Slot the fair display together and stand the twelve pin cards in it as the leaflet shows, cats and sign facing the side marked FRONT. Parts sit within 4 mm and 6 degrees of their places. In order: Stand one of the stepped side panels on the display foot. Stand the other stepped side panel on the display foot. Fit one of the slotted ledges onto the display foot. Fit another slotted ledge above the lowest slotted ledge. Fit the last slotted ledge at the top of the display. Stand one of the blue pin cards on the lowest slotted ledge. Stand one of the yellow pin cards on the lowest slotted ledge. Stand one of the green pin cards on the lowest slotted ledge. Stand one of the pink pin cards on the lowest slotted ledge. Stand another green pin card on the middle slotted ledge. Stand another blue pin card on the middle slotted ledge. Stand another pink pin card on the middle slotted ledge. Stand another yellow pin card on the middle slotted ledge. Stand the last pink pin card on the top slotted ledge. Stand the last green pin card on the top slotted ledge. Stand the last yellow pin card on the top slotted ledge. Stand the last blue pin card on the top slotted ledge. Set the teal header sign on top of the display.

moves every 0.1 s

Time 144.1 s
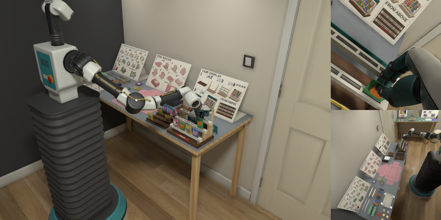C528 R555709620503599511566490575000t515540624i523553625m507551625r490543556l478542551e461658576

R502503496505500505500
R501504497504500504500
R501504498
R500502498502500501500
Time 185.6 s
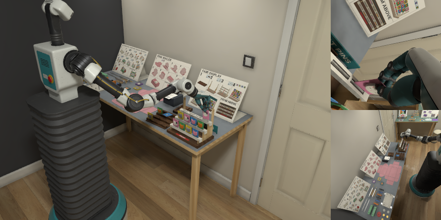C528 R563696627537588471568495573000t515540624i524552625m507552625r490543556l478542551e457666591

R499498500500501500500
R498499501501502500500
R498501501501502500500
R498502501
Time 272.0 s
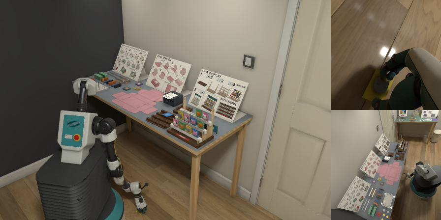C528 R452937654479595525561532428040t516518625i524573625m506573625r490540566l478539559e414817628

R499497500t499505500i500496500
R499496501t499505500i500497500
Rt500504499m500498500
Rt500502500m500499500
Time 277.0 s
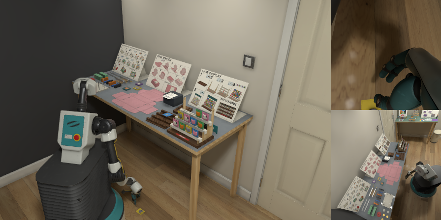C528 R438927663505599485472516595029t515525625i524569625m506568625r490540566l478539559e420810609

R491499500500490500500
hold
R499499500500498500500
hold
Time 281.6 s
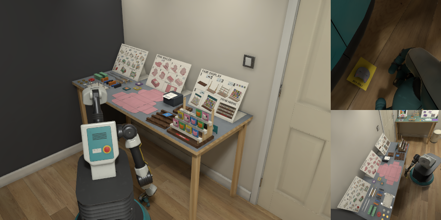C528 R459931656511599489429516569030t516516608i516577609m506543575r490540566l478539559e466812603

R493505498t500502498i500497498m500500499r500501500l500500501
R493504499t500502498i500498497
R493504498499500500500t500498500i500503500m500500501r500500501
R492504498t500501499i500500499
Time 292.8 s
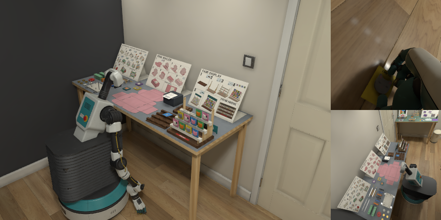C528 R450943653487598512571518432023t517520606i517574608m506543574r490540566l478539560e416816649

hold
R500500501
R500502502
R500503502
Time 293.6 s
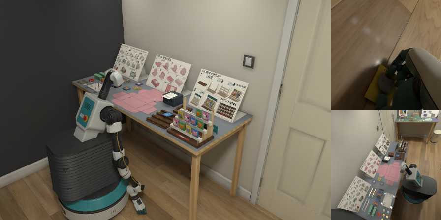C528 R450946653487598513570518431023t517520606i517574608m506543574r490540566l478539560e419816653

R500501500
R500500500
hold
hold
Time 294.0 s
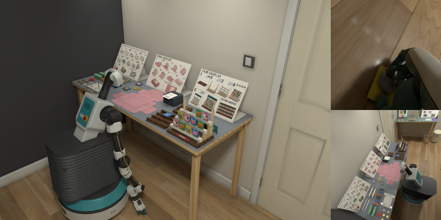C528 R450947653487598513570518431023t517520606i517573607m506543574r490540566l478539560e421817656

hold
R499499500
Rt500505500i500496501
hold
Ri500496501
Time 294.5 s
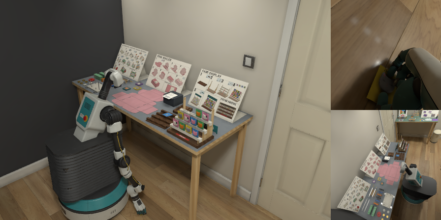C528 R450947653487598512570518431018t517524606i517570607m506543574r490540566l478539560e421817656

R499499501t500502500i500496500
Rt500502500i500496500
R499499501i500496501
Rt501503500i500501501
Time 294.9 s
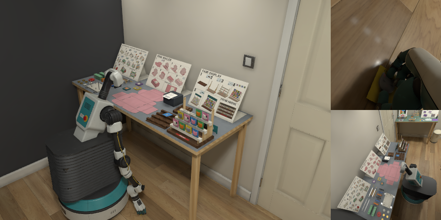C528 R451947653487598512570518431013t517527606i517566607m506543574r490540566l478539560e422817656

Rt501503500
Rt500499500i500500501
Rt500500499i500497500m500500499r500500499l500500499
Rt500501499i500496499m500500497r500500497l501500497
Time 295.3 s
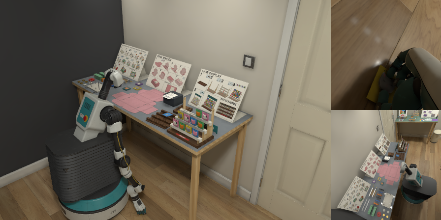C528 R450947653487598513570518431013t517527606i517566607m506543573r490540566l478539559e422817656

Rt500503499m500500497
Ri500496500m500500497r500500497l501500497
R499497501m500500497r500500497
R499494500m500500497r500500497l500500498
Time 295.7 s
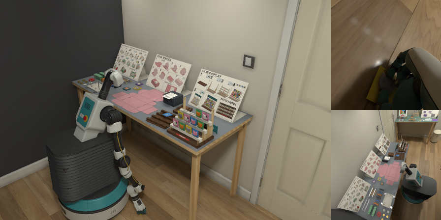C528 R450947654487598513570518431012t517528606i517566608m506543569r490540562l479539556e421817656

R500492500m500500497r500500497l500500498
R501490499
R500489500i501496498m500500497r500501498l500501498
R499488500
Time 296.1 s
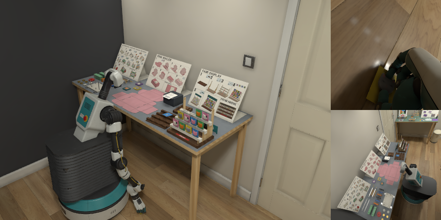C528 R450943653487598513570518431012t517528606i517566608m506544566r490541559l479540553e417816650

R500488501
R500489500m500501499r499501499l500501499
hold
R499496499
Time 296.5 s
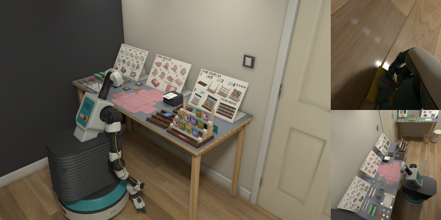C528 R450941653487598513570518431012t517528606i518566608m506544564r490542558l478541552e413814645

hold
R500498500
hold
R503497498499498499500
R509495495497494497500
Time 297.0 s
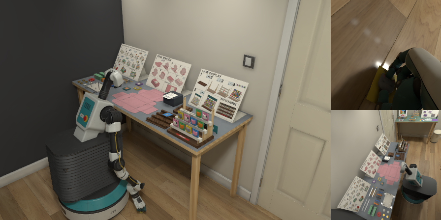C528 R451940653487599512571517432013t517528606i518566608m506544564r490542558l478541552e413814645

R513493492495490495500
R515492491495488494500
R516492491495488493500
R517492493496488493500
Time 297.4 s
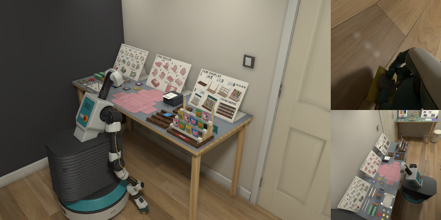C528 R457938649494600504582507443013t517528606i518566608m506544564r490542558l478541552e413814643

R518491495496487493500
R518490497496487493500
R519489499497486492500
R519489501497486493500
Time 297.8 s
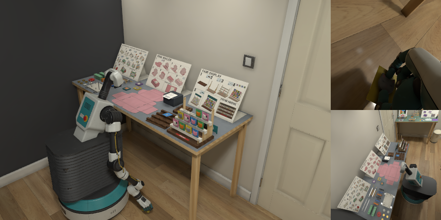C528 R465935648503600499591497459013t517528606i518566608m506544564r490542558l478541552e412813642

R519489503498485493500
R519489505498484493500
R516489507499483494500
R516488510500483494500
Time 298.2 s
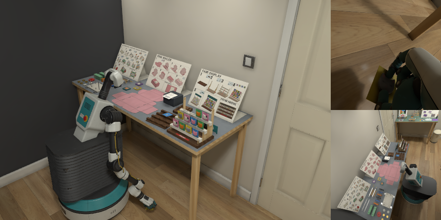C528 R472931650511599498597489479013t517528606i518566608m506544564r490542558l478541552e412813641

R514488512500483495500
R512489514501483496500
R509490516502482497500
R507490518503481498500
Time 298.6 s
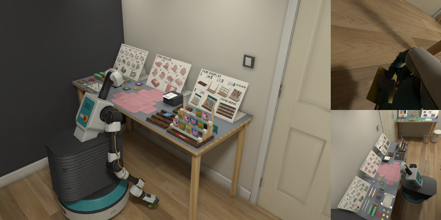C528 R477928656516599503599484502013t517528606i518566608m506544564r490542558l478541552e411812639

R503490520504481500500
R499491522504482502500
R493493523506483504500
R489495524507484506500
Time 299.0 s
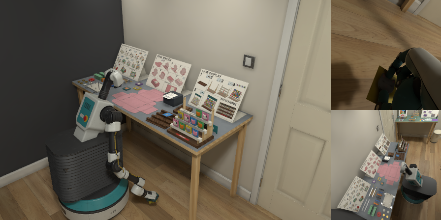C528 R476926664512599511596486522013t517528606i518566608m506544564r490542558l478541552e411811637

R484496523507484507500
R481496522507485508500
R479495520507485509500
R479494518506484509500
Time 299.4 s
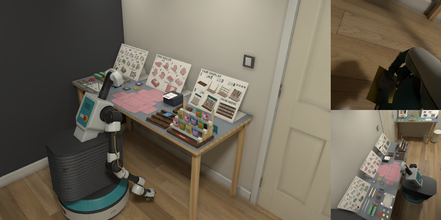C528 R468925673497597522590493543013t517528606i518566608m506544564r490542558l478541552e411811636

R481494513503483507500
R483494507501483506500
R486494502498483504500
R488495498496483503500
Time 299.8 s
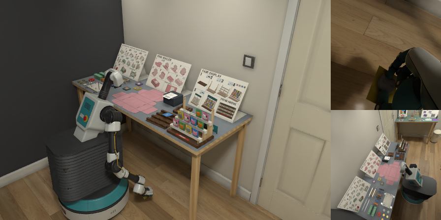C528 R461923676484597520578500562013t517528606i518566608m506544564r490542558l478541552e410810634

R490496495495484501500
R493497491494484501500
R495498489493485500500
R498498488492486499500
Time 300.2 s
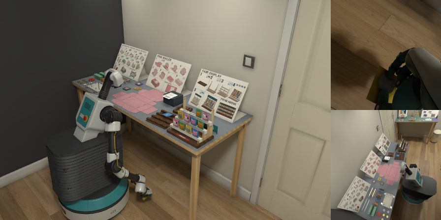C528 R458923672481598508563506577013t517528606i518566608m506544564r490542558l478541552e410809633

R499498487491487498500
R502498485491488497500
R503498485491489497500
R506497485491489496500
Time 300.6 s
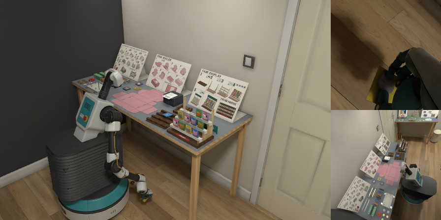C528 R459923666484598494551514585013t517528606i518566608m506544564r490542558l478541552e410809632

R507496487491490496500
R509496487491491495500
R507497490493493496500
R503497494496496497500t501502500
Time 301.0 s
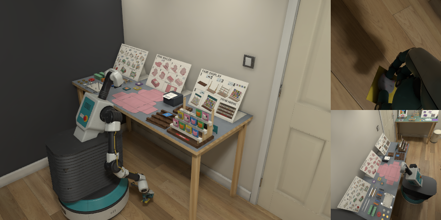C528 R462922661490598482542520588013t517528606i518566608m506544564r490542558l478541552e410809632

hold
hold
hold
Rt500504498i500495498
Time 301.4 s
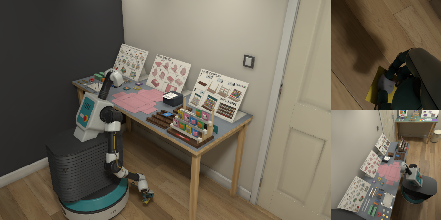C528 R462922660491598481542521588013t518527607i518565607m506544564r490542558l478541552e409808632

B497498501
B492493504
B485488508
R500499500 B479484512
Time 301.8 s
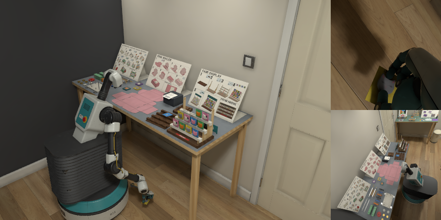C528 R462922657491598481540521589013t518527607i517565607m506544564r490542558l478541552e409808628

B473479515
B469475517
B464471520
B460468522
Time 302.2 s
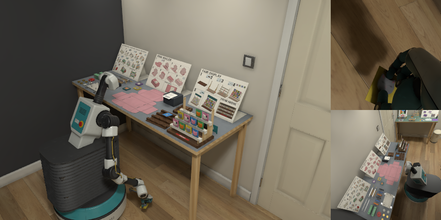C528 R460922645492598481536521591013t518527607i517565607m506544564r490542558l478541552e410809615

B456465524
R500498500 B455463525
B454462526
B452461527
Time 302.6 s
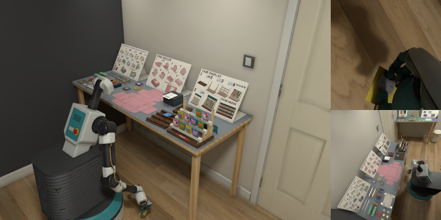C528 R459922629494598480529521594013t518527607i517565607m506544564r490542558l478541552e411809595

B453462526
B453462526
B454463525
B458466523
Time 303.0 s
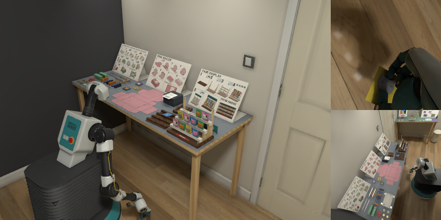C528 R459922612495598480521520595013t518527607i517565607m506544564r490542558l478541552e414809575

B462469521
B465472519
B469475517
B475480514
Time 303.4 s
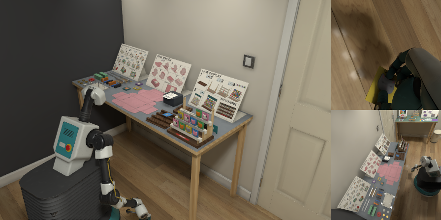C528 R460922600496598480516520597013t518527607i517565607m506544564r490542558l478541552e417809559

B481485511
B487490507
B493495504
hold
